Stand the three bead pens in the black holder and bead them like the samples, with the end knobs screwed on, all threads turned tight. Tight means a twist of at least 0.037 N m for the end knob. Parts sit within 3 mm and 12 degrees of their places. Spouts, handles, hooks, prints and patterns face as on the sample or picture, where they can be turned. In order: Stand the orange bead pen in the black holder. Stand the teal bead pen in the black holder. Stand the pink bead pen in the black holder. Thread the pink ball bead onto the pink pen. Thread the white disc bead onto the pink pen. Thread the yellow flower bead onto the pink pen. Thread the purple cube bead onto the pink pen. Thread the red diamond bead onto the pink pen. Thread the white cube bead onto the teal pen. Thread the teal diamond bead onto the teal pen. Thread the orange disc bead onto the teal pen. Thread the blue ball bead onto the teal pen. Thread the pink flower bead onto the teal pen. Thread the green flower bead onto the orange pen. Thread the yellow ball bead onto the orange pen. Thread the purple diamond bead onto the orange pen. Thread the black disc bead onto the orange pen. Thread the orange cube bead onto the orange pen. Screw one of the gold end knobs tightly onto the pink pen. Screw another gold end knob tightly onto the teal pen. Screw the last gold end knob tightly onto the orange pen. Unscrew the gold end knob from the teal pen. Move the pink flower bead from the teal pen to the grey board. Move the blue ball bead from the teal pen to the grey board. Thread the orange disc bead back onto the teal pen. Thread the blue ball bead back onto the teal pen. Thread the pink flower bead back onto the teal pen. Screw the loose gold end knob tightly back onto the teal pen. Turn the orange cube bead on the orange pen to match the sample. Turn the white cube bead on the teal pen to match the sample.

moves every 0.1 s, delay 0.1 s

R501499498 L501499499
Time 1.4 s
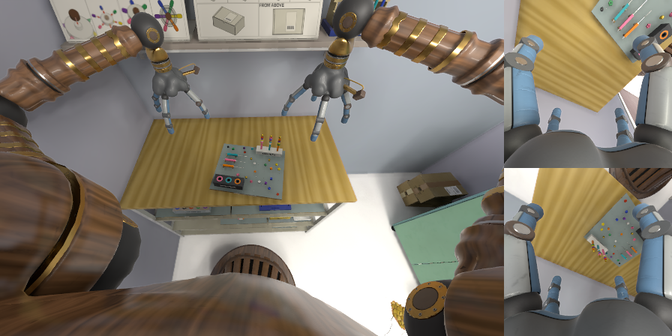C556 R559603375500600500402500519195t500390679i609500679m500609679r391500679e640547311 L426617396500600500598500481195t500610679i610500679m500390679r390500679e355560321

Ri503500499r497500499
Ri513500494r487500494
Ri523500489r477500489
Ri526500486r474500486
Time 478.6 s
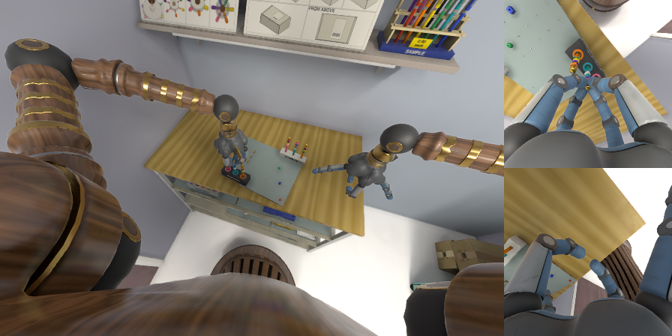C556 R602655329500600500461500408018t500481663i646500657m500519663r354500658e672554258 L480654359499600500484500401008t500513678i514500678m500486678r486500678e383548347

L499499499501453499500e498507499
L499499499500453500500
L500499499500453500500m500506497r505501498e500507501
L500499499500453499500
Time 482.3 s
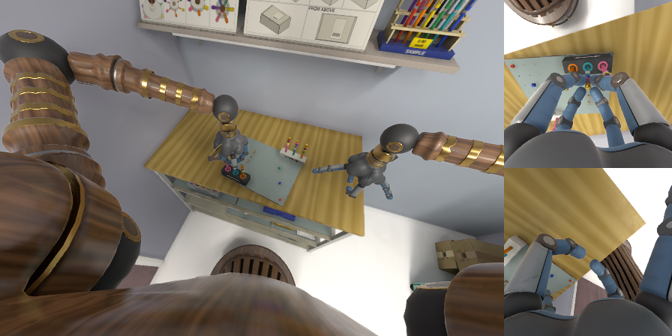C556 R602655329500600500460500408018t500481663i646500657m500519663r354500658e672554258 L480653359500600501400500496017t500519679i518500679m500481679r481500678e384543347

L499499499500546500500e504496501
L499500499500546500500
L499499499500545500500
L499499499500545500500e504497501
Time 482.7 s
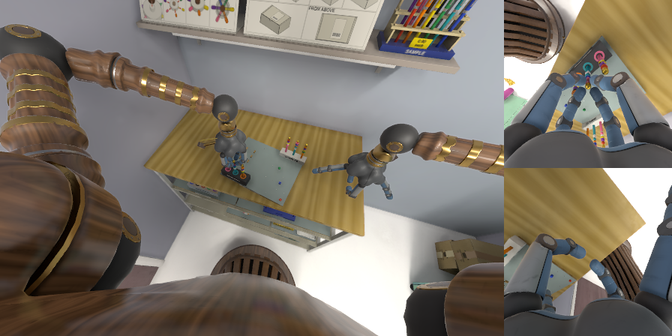C556 R602655329500600500461500408018t500481663i646500657m500519663r354500658e671554258 L480653358500600500422500562017t500519679i518500679m500481679r481500678e384542347

L499499499501545500500
L499499499501545500500e504497501
L499500499500546500500
L499500499500546500500e504496501
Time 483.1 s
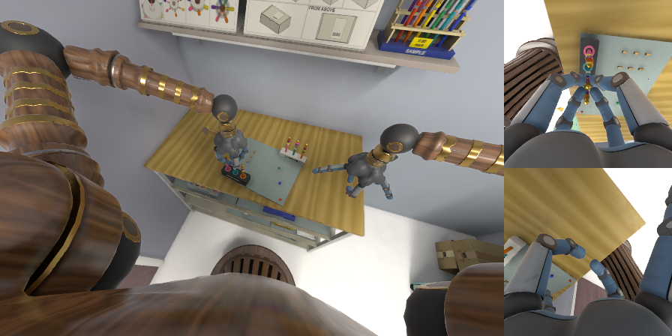C556 R602655329500600500461500408018t500481663i646500657m500519663r354500658e672554258 L480653359501600501481499598017t500519679i518500679m500481679r481500678e385540347

L499499499500545500500
L500498499500545500500
L499499500500545500500e502499501
L499500500500545500500
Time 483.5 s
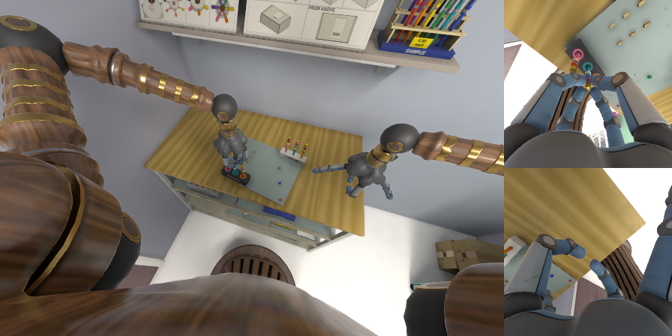C556 R602655329500600500461500408018t500481663i646500657m500519663r354500658e671554258 L480653358501600500549500587017t500519679i518500679m500481679r481500678e386538347

L499499499500545500500e502498501
L499499499500537500500
L499500499501527500500t500498500i498500500m500503500r501500501
L500500499500517500500t500494500i494500500m500506500r504500501
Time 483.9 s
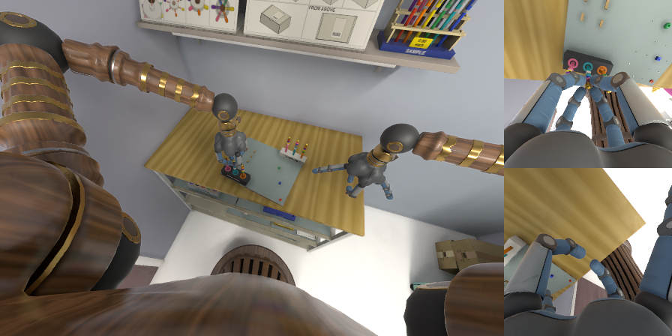C556 R602655329500600500461500408018t500481663i646500657m500519663r354500658e671554258 L480653359500600500590500543017t500518679i518500679m500481679r481500678e386538347

L499499499500507500500r505500500
L499499499500488500500t500495499m500505499r506500499e502499501
L499500499500467500500t500497498i495500497m500505497r505500497
L500500499500456500500t500495496i492500494m500509494r507500495e499502501
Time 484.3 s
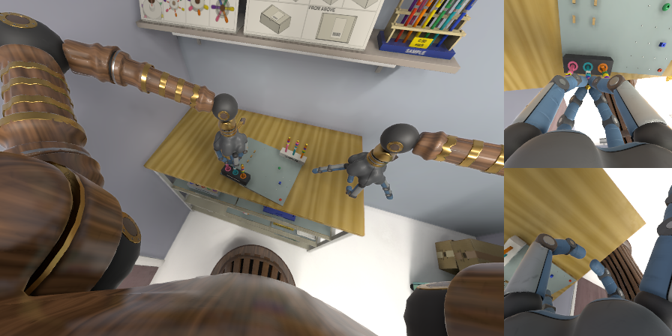C556 R602655329500600500461500408018t500481663i646500657m500519663r354500658e672554258 L480653359500600500588500547009t500514680i514500680m500485680r485500679e386538347

L499500499501454499500i492500495r506500496
L499499499501455500500i493500496m500508496e500504501
L499499499500455500500e500502501
L500499499500455499500m500507497
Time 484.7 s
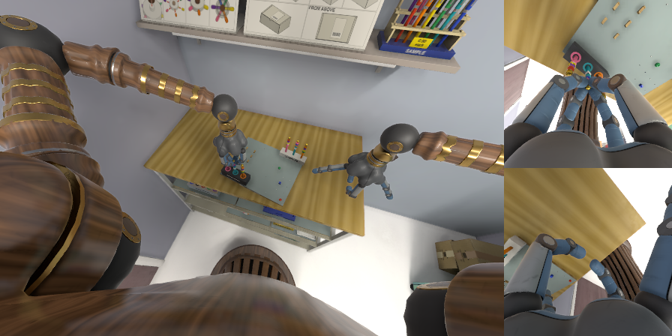C556 R602655329500600500461500408018t500481663i646500657m500519663r354500658e672554258 L480653359500600500537499593008t500514678i514500678m500486679r486500678e386538347

L499500499500455500500e500505501
L499500499500455500500
L499499499500454500500e500504501
L499499499500454500500
